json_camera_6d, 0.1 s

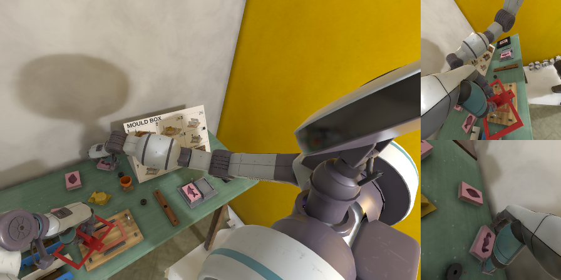R -514 103 1100, -8 43 90, -98 -20 1, 96, tips 21 0 153, 30 116 155, 6 117 154. L -387 289 673, -14 73 67, -39 58 -71, 6, tips 21 -45 153, 30 -71 154, 6 -72 154. Camera 936, 15 -72 -68
{"right": {"position": [-0.514, 0.103, 1.100], "rotation": [-0.182, 0.879, -0.441, -0.980, -0.200, 0.005], "gripper": 0.096, "thumb": [0.021, 0.000, 0.153], "index": [0.030, 0.116, 0.155], "middle": [0.006, 0.117, 0.154]}, "left": {"position": [-0.387, 0.289, 0.673], "rotation": [0.909, 0.365, -0.201, -0.391, 0.582, -0.713], "gripper": 0.006, "thumb": [0.021, -0.045, 0.153], "index": [0.030, -0.071, 0.154], "middle": [0.006, -0.072, 0.154]}}

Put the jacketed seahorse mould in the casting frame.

{"right": {"position": [-0.516, 0.112, 1.108], "rotation": [-0.182, 0.879, -0.440, -0.980, -0.201, 0.003], "gripper": 0.097, "thumb": [0.021, 0.000, 0.153], "index": [0.030, 0.117, 0.155], "middle": [0.006, 0.116, 0.154]}, "left": {"position": [-0.387, 0.289, 0.673], "rotation": [0.909, 0.365, -0.201, -0.391, 0.582, -0.713], "gripper": 0.000, "thumb": [0.023, -0.065, 0.146], "index": [0.029, -0.056, 0.148], "middle": [0.006, -0.064, 0.151]}}
